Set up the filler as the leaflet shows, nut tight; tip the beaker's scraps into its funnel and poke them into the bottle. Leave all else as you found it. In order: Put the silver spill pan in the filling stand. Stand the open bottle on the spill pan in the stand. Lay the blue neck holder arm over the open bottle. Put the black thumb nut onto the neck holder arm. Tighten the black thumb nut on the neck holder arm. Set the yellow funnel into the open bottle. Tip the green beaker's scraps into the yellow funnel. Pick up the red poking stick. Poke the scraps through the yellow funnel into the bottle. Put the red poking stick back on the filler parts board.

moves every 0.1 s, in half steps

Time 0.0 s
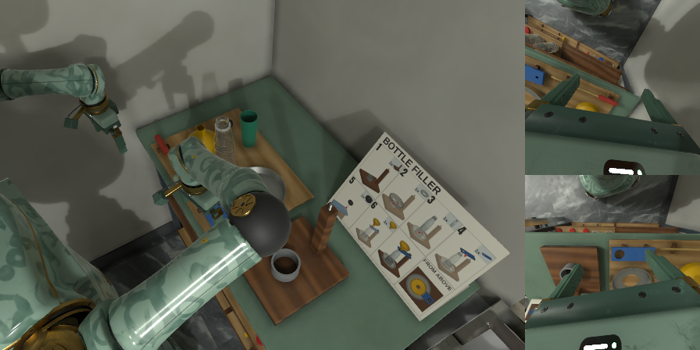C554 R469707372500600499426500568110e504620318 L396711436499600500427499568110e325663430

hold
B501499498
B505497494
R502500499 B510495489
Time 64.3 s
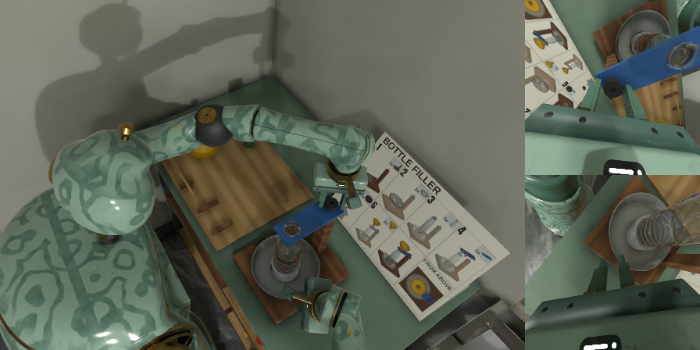C554 R530734330473589537509464593020e542668239 L548695375500600500400500500040e479650395

L498498501500476500500
hold
hold
L499498498500500500460
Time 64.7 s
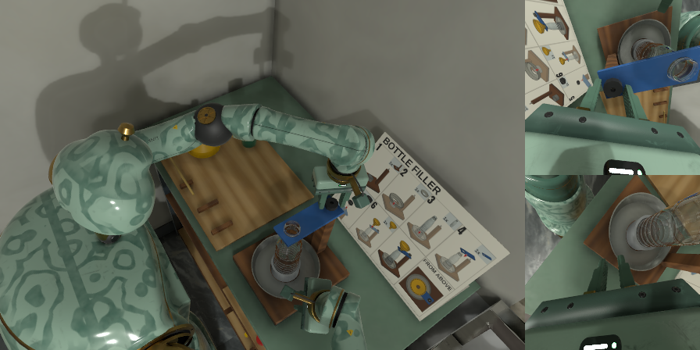C554 R530734330473589537509464593020e542668239 L548695376500600500401500489040e479649395

hold
L500500500
hold
L500500500500508500500
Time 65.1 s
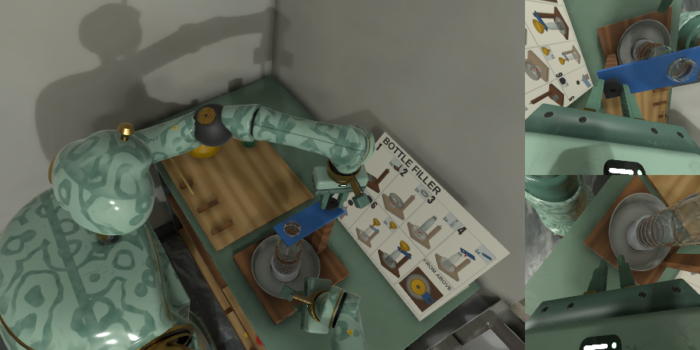C554 R529734330473589537509464593020e542668239 L548695375499600500401499489030e479649394

L500500500500546500500
L500500500500586500500
L500500500500606500500
L499500498500608500500
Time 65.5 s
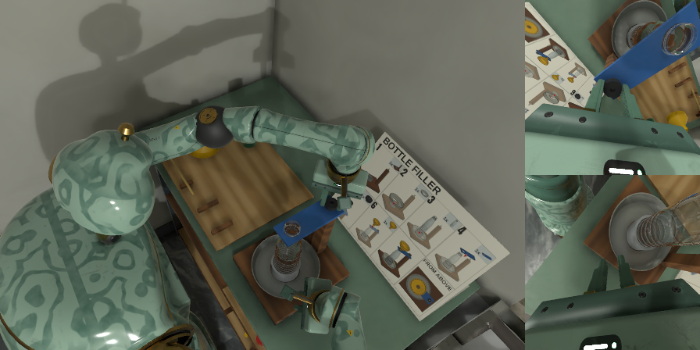C554 R529734330473589537509464593020e542668239 L548695375500600500408500540030e480652395

L497500499500608500500
L497500499500610500500
L497498499500610500500
L497498499500610500500
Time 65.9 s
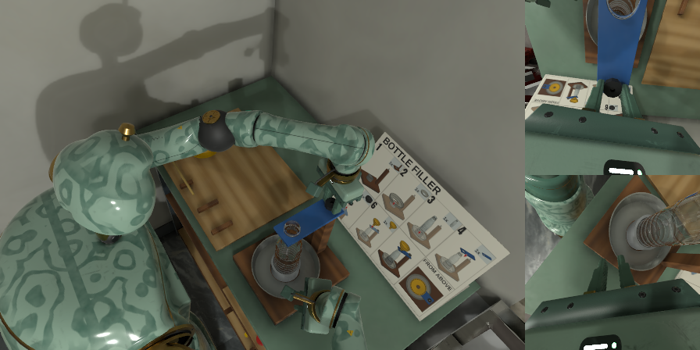C554 R530735330473589537509464593020e542668239 L548695375500600500456500590030e481656396

L497498499500610500500
L497498499500610500500
L498498501500610500500
L496498501500610500500
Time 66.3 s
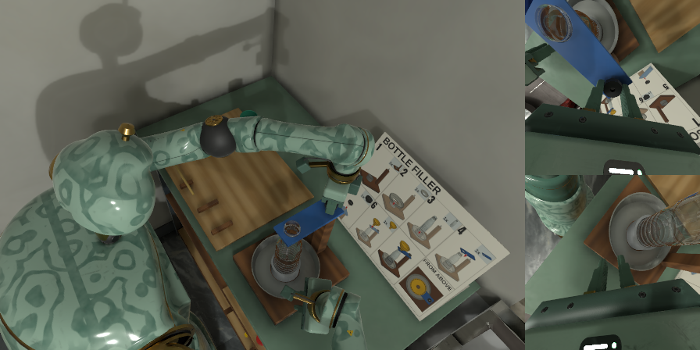C554 R530734330473589537509464593020e542668239 L548695375500600500544500590030e481660395

L496498501500608500500
L496498501500610500500e501508497
L498498501502610499500
L498498501502610499500e501498497
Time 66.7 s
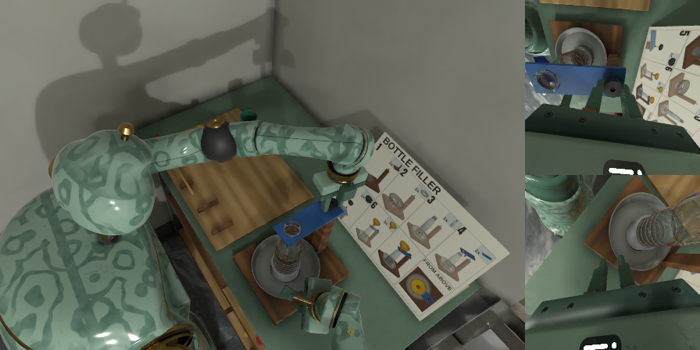C554 R530734330473589537509464593020e542668239 L548695375500600499595500531030e482663394

L499498503502610499500
L499498503502608499500e502498499
L499498503502608499500e499494503
L499498503502610499500
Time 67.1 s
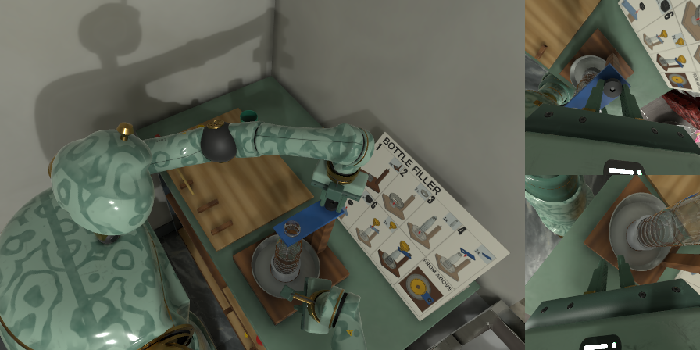C554 R529734330473589537509464593020e542668239 L548695375500600499588500453030e482662394

L499498503502610499500e499498503
L501498502502610499500
L501498502500610500500e497498499
L501498502499610498500e500496504
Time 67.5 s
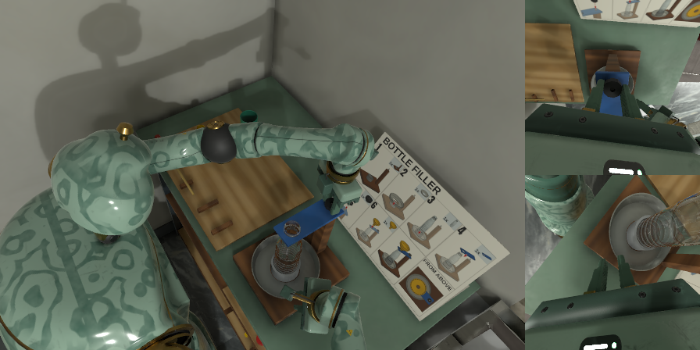C554 R529734330473589537509464593020e542668239 L548695375499600500536500407030e482663394

L501498502499610498500e501496504
L500498500499610498500e500500504
L502498499499608498500
L502498499499602498500
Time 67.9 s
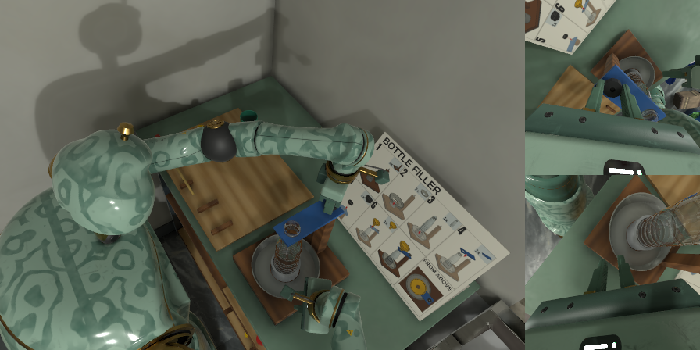C554 R529734330473589537509464593020e542668239 L548695376499600500449500414030e482663394

L502498499499566498500
hold
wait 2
L500500500500500500500
hold
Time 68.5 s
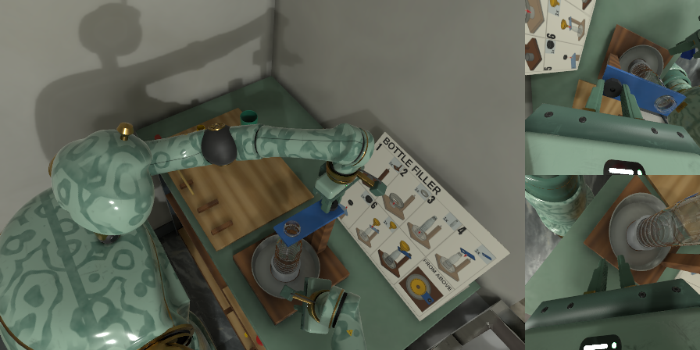C554 R529734330473589537509464593020e542668239 L548695376499600500426500433030e482664393

hold
hold
L499498498500492500510
L501498497500480500500
L501498497499446498500
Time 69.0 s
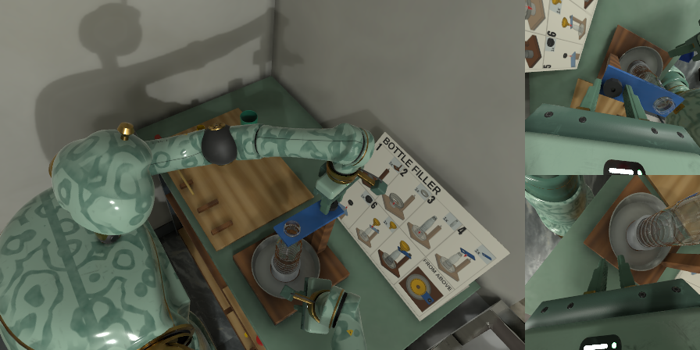C554 R530735330473589537509464593020e542668239 L548695376499600500431500428040e482664393

L499498498499412498500
L498498501500396500500
L498500501500392500500
L500500500500392500500
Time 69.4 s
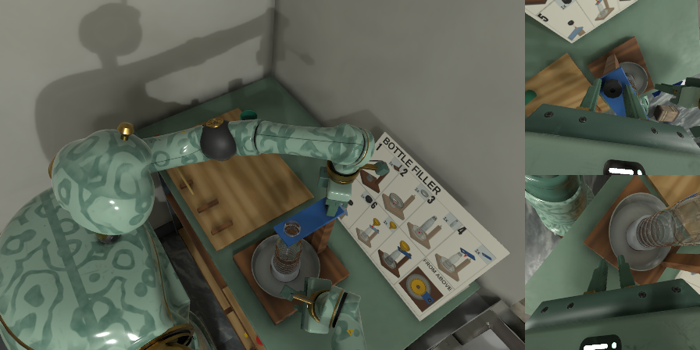C554 R530734330473589537509464593020e542668239 L548695375500600500494500400040e482661395

L498500501500390500500
L497498499500390500500
L497498499500392500500
L500498500500392500500
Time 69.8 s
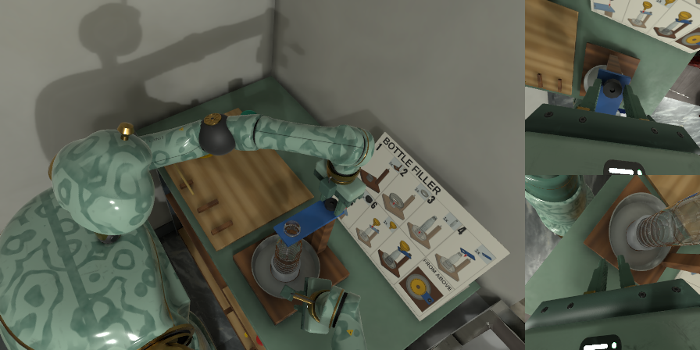C554 R530734330473589537509464593020e542668239 L548695375500600500568500426040e481658395

L500498500500392500500e492476501
L498500501500392500500
L499498503500392500500
L498498501499392498500
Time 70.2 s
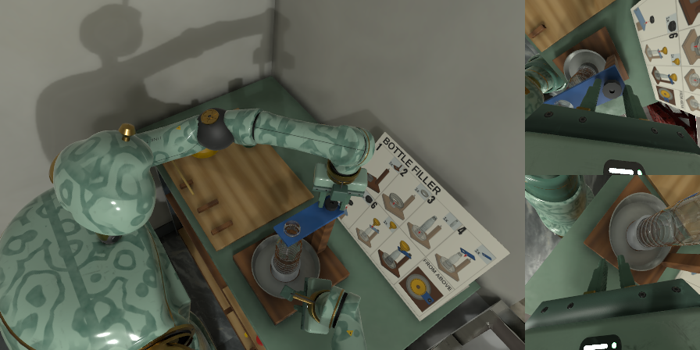C554 R529735330473589537509464593020e542668239 L548695375499600500599501487040e480653395

L497498499499392498500
L498500501500392500500e499498498
L499498498498392501500
L499500498498392501500e503504497
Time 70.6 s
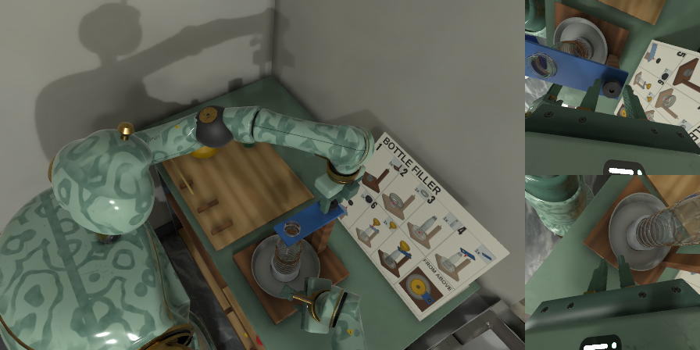C554 R530734330473589537509464593020e542668239 L548695375500600500572500570040e479651395

L498500501500392500500
L498500501500392500500e501502502
L498496501500392500500
L497498499500392500500e500504500
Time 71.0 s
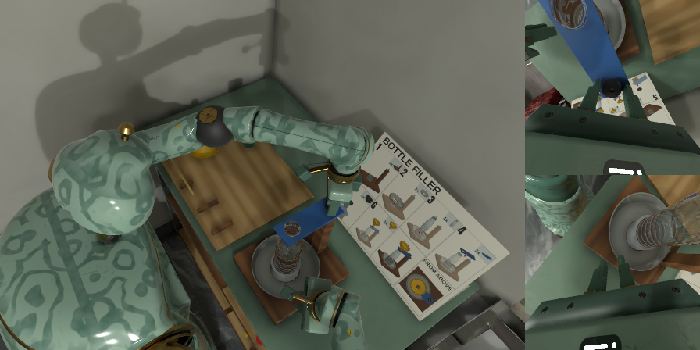C554 R530734330473589537509464593020e542668239 L548695376500600500500500600040e479651395

L499498498500390500500
L500500500500390500500e500504500
L500498500499392498500
L498500501499392498500e500498504
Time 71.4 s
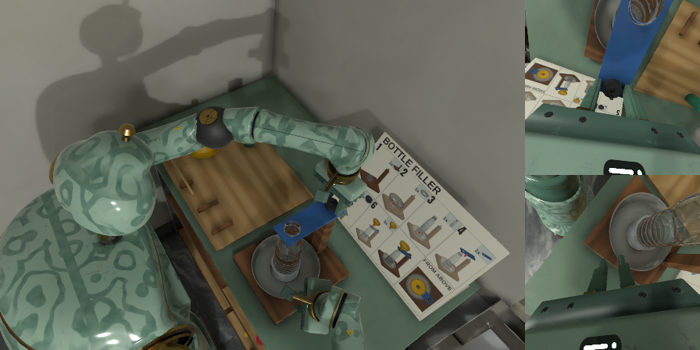C554 R529735329473589537509464593020e542669239 L548695375499600500436500576040e480652395

L498498501500390500500
L497500499500392500500
L499502498500400500500
L501498502500436500500
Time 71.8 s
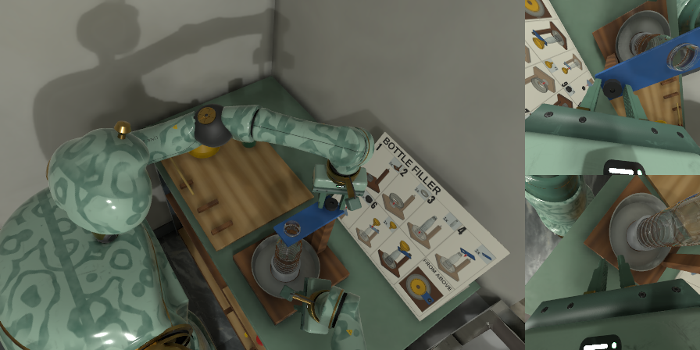C554 R529735330473589537509464593020e542667239 L548695375499600500400499499040e479649394

hold
L497498499499496498500
hold
hold
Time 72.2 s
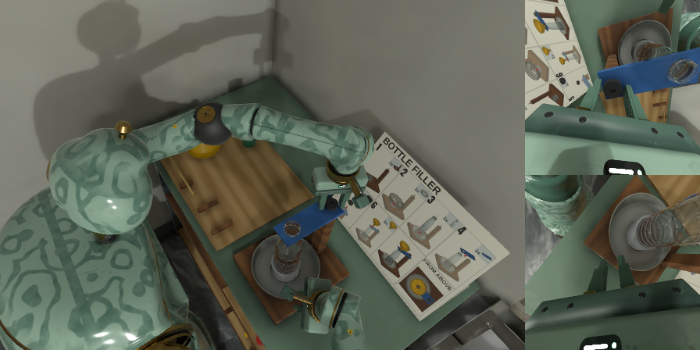C554 R529734330473589537509464593020e542667239 L548695375500600500401500488040e479649395

L500498500500502500460
hold
L500498500500500500500
hold
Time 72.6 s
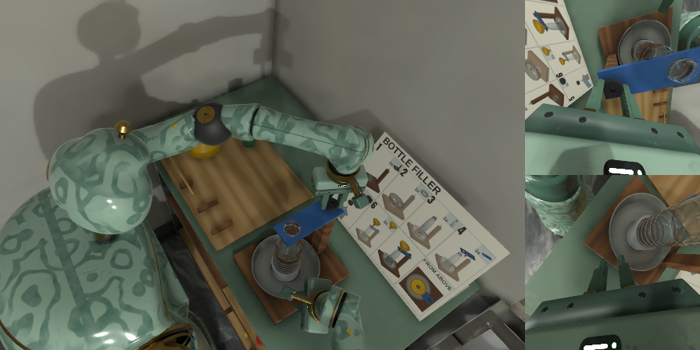C554 R529734330473589537509464593020e542667239 L548695375500600500401500488030e479649395

L500498500500506500500
L500498500500544500500
L499498498500586500500
L499498498500606500500
